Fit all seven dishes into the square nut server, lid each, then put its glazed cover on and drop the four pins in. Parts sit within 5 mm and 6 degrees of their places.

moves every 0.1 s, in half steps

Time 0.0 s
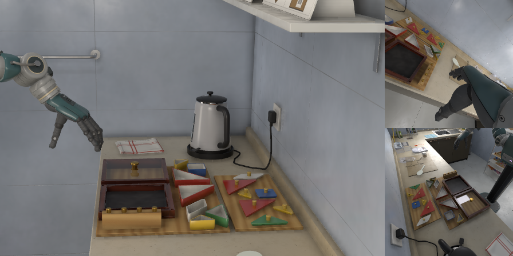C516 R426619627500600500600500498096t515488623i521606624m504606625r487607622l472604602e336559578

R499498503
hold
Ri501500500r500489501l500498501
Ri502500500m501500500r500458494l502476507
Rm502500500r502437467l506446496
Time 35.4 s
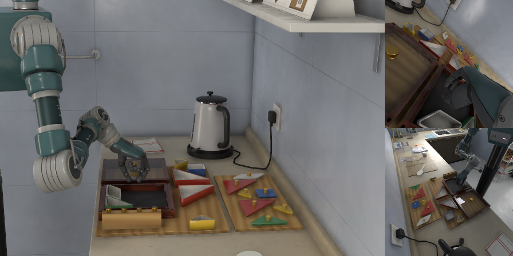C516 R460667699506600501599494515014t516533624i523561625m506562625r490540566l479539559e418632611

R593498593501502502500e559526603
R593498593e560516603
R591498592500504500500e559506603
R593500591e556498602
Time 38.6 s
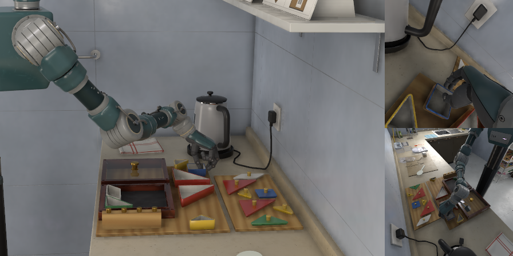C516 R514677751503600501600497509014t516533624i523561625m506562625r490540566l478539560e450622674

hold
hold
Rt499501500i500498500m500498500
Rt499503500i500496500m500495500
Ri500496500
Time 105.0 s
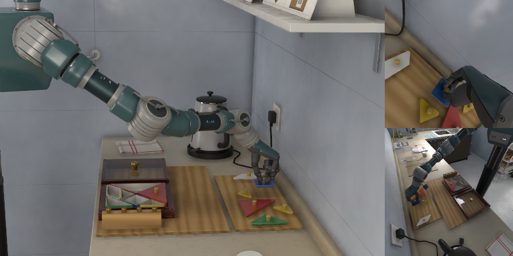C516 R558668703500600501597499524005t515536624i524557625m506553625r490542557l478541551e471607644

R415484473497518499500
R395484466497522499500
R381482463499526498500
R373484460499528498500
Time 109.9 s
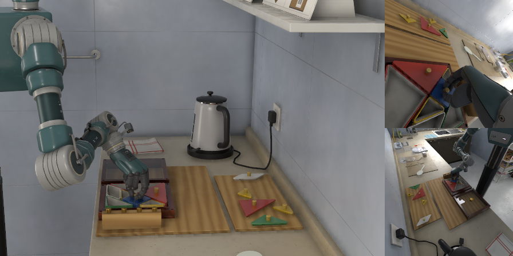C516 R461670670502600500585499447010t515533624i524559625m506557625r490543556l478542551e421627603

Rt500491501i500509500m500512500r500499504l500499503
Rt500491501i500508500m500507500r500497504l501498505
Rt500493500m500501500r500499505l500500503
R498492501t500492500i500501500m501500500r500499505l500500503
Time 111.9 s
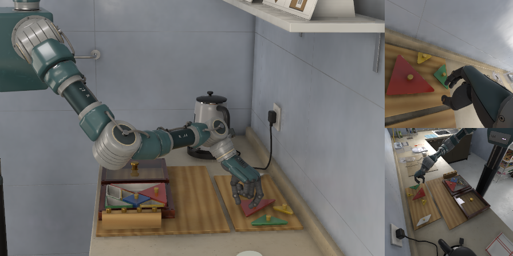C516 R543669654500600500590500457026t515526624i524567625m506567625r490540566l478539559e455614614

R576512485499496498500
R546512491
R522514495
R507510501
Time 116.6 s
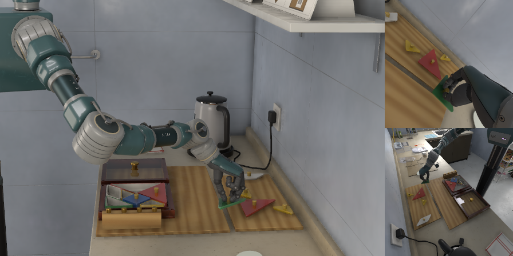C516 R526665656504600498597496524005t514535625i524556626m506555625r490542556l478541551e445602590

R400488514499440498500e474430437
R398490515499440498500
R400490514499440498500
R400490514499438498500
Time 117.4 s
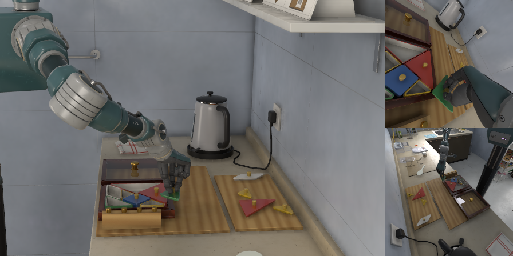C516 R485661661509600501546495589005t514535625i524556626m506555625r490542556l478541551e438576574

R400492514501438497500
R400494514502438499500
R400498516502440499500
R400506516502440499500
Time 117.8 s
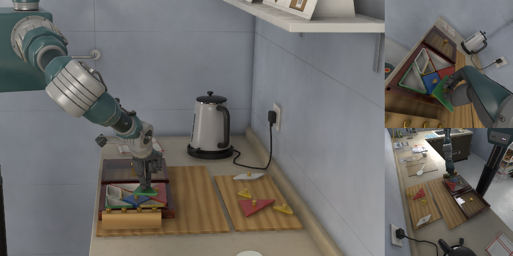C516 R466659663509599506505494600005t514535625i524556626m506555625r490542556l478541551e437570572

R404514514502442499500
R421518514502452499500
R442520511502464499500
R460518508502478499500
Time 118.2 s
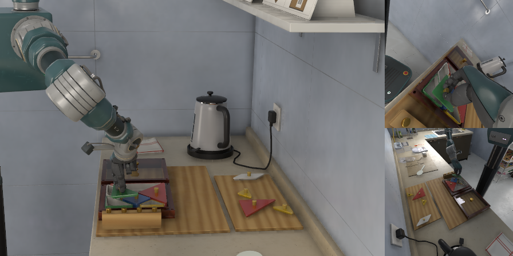C516 R450663665508599510471493596005t515535625i524556626m506555625r490542556l478541551e437573573

R476516506500486500500
R486514504
R494512502
hold
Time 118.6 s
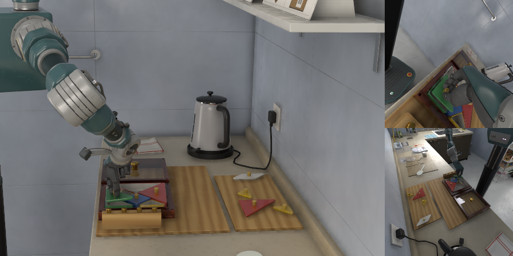C516 R447666666507599511465492594005t515535625i524556626m506555625r490542556l478541551e437576573

R499502503
hold
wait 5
R497498503
hold
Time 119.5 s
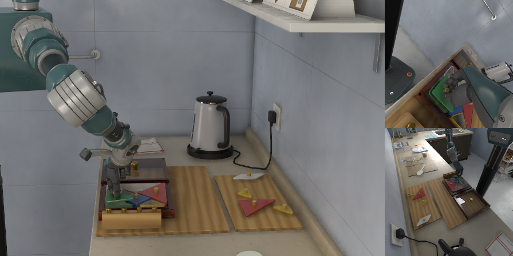C516 R447666666507599510466492594005t515535625i524556626m506555625r490542556l478541551e438576573

R497500503
hold
hold
R497506503499500503500
R498512505
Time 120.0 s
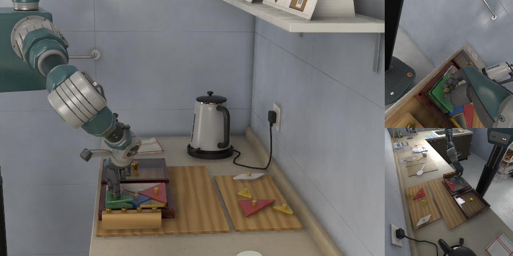C516 R447667666506599510466492594005t515535625i524556626m506555625r490542556l478541551e438577574

R494510500499500503500
R491504493497500503500
R494504496487500510500t503513496m499496498r500501500l500501500
R500508506480500515500
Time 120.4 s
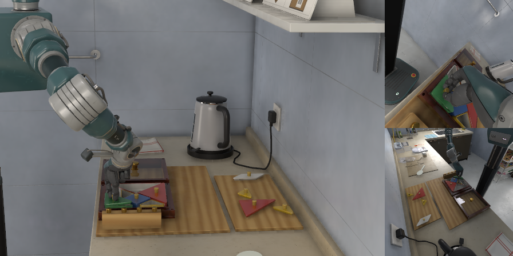C516 R446669665501600505466496594005t515535625i524556626m506555625r490543556l478542551e438579574

R505506511484500513500
R504502509
R502502506
R499504503
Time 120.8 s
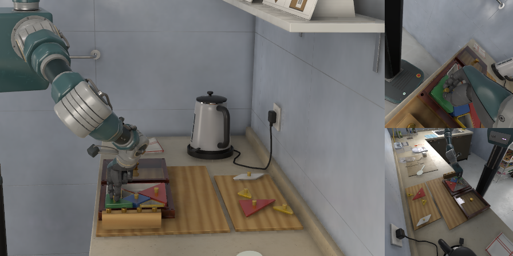C516 R447670666496600500466499594005t515535625i524556626m505555625r490543556l478542551e440583577

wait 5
Rt501506498i499496498m500498499
Rt500499500i500499500m500499500
Ri500501500m500501500
Rt500499500i500502500m500502500
Rt500498500i500503500m500503500
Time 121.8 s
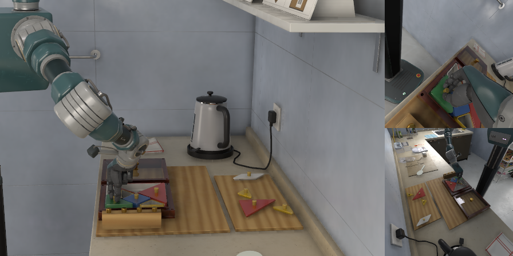C516 R447670666497600500466499594008t515534625i524558626m505556625r490543556l478542551e440583577

Rt500497500i500503500m500503500
Rt500492500i500508500m500508500r500499502l501498502
Rt501492500r500498506l500499503
Rt501493499i500504499m501505500r500499505l501498505
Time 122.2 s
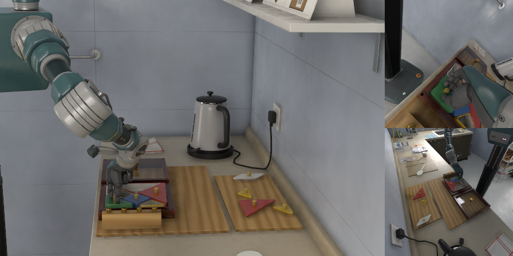C516 R447670666497600500466499594022t515527625i524565626m505563625r490541559l478541553e440583577

Rl500499504
R496490502t500499500i500501500m501502500r500500502l500500502
R496470502t500502500m500502500r500500502l500500502
R514460507499506498500r500500502
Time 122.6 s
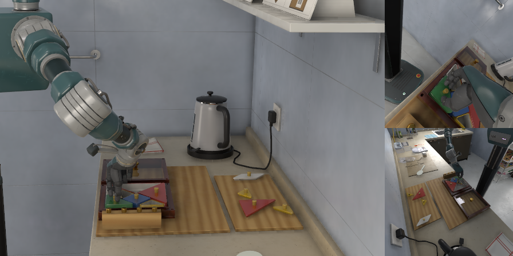C516 R447668666497600500466499594027t515525624i524566626m506566625r490541563l478540557e440582576

R545466518499514498500t500502500r500500502
R576480531500522500500l501500501
R601488540500528500500r500499501l501500501
R614494545499532498500r500499501
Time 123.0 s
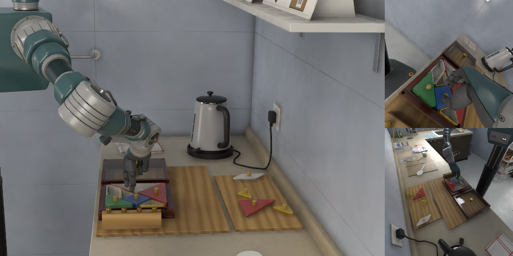C516 R461663671497600500479499598025t516526624i524567626m506567625r490541565l479540559e443584579

R619496546499532498500r500499501l500499501
R617500546499534498500e539538547
R617504546501534497500
R617510546498534496500
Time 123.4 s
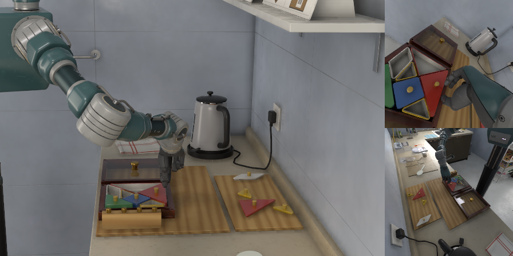C516 R482663680497600500500500600025t516526624i524567626m506567625r490540566l478539560e451593588

R619512546498534496500
R620514547498534496500
R620514547500534496500
R617516546500534496500
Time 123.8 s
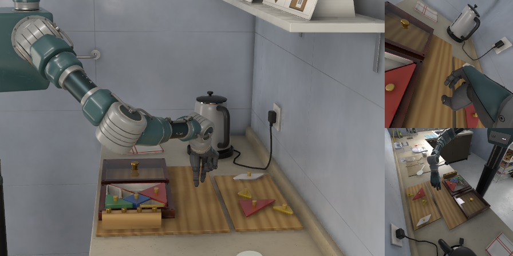C516 R510666690498600501526500596025t516527624i524567626m506567625r490540566l478539560e459601603

R616516545498534496500
R614516543498532496500e543512593
R609516543498530496500e543504597
R593516535498526496500
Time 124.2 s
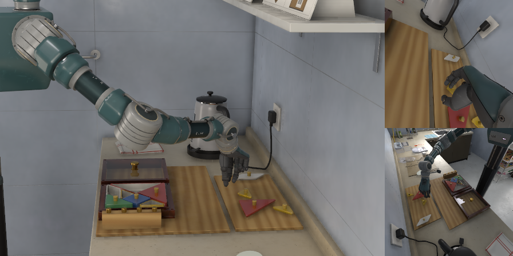C516 R534669699499600500547500588025t516527624i524567626m506567625r490540566l478539560e467604621

R568514528498520496500
R541512515498514496500
R521512509
R508510503
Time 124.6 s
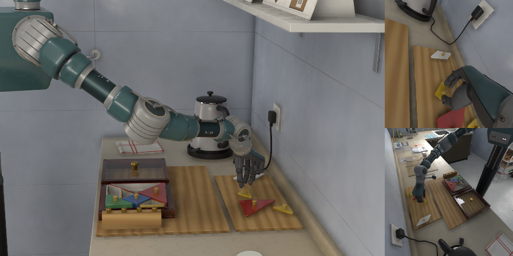C516 R545672703499600500556500583025t516527624i524567626m506567625r490540566l478539560e471604633

hold
hold
R497500499500502500500
hold
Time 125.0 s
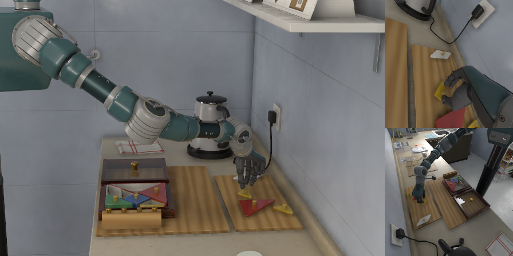C516 R545673704500600500557500582025t516527624i524567626m506567625r490540566l478539560e471604634

hold
hold
R496508502
R496518500
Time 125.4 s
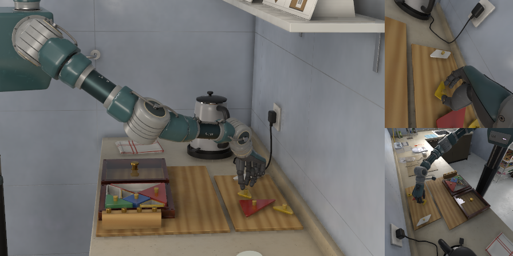C516 R545675703500600500557500582025t516527624i524567626m506567625r490540566l478539560e471605634

R496524500
R497518499502500499500
R498510501
hold
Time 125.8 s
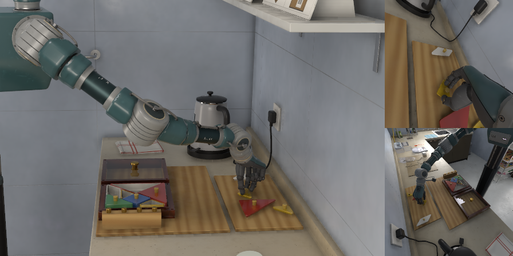C516 R545678703500600501557499582025t516527624i524566626m506567625r490540566l478539560e470606636

hold
R496500500t499502500i500496500m500497500
Rt499504500i500494500m500495500
Ri500494500m500495500
Rt500504500i500494499m500495500
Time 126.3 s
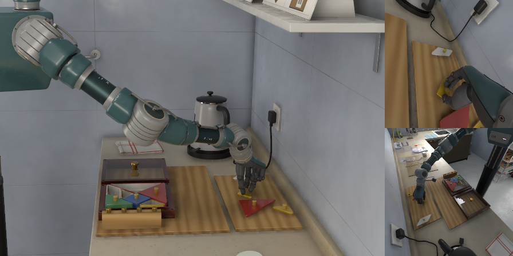C516 R545678703500600501557499582019t515529624i524562626m506563625r490540566l478539560e470606636

Rt500503500i500493499m500495500
Rt500503500m500495500
Rt500503500i499500500m500495500
Rt500504500m500495500
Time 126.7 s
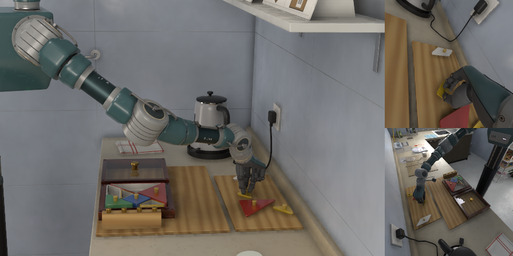C516 R545678703500600501557499582009t515533624i524557625m506557626r490540566l478539560e470606636

Rt500504500m500500499
Rt500502499i500498499m500499499
Rt501506498i500496499m500496498r500500499l501501499
Rt501509497i499494498m500493497r500500497l501500497
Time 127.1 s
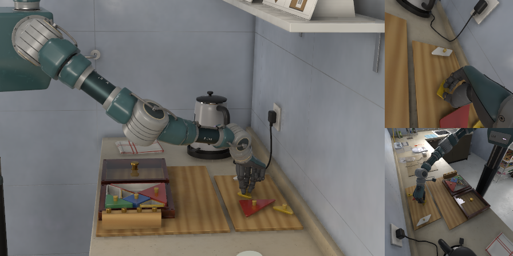C516 R545678703500600501557499582007t515534624i524558625m506556625r490540566l479539559e470606636

R496496502t501510497l501500497
R496484502r500500497l501500497
R496470502m499495498r500500497l501500497
R498458501r500500497
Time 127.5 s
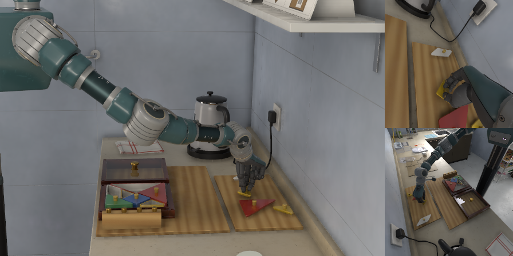C516 R545676703500600501557499582006t515535624i524557625m506555625r490540562l479539555e470605634

R498458501r500500497l500500498
R498472501
R497488503r500501498l500501498
hold
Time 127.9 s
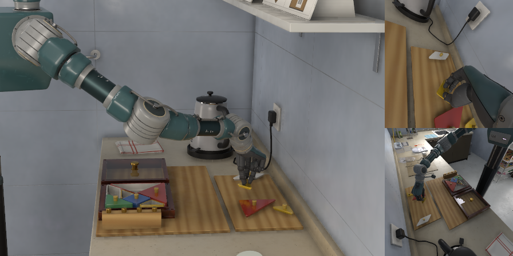C516 R545670703500600501557499582006t515535624i524557625m506554625r490540559l479539553e471604632

hold
R482490493500510500500r500501498l500501499
R463484483499520498500
R439482469498534496500
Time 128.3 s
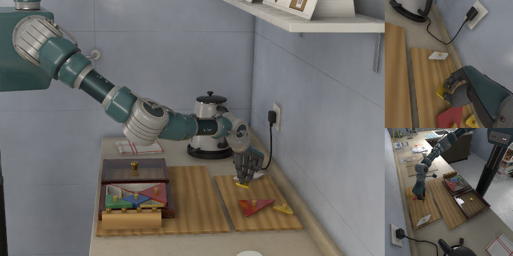C516 R542669702500600501562499578006t515535624i524557625m506554625r491541557l479541551e469604627

R424486463498542496500m500496498r499502499l500501499
R411486457498552496500
R405488455498558496500
R403488454498560494500
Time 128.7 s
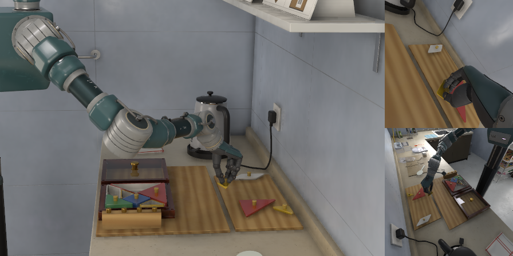C516 R526666693503600499585498553006t515535624i524557625m506554625r490543556l478542551e459607611

R403490454496560495500e448524459
R404490451496560495500e455522469
R404490451496560495500e457524479
R404492451495560498500e457528490
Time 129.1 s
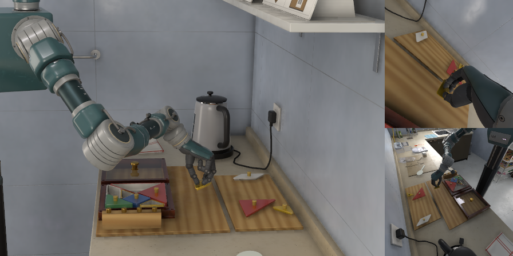C516 R507663682507600496599494514006t515535624i524557625m506554625r490543556l478542551e449612603

R402494452493560499500e458530498
R402498452493560499500e459534506
R403500454493560499500e458536509
R408504456492556501500e460534513
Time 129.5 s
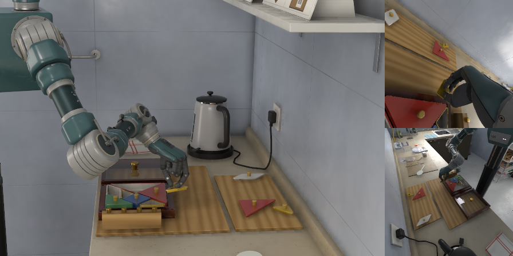C516 R488662672506599491596492472006t515535624i524557625m506554625r490543556l478542551e440619603

R418506460492550501500
R439508474494536500500
R458510483496524502500t500510497i499495499m500497499e439540521
R476514490497514503500e441538518
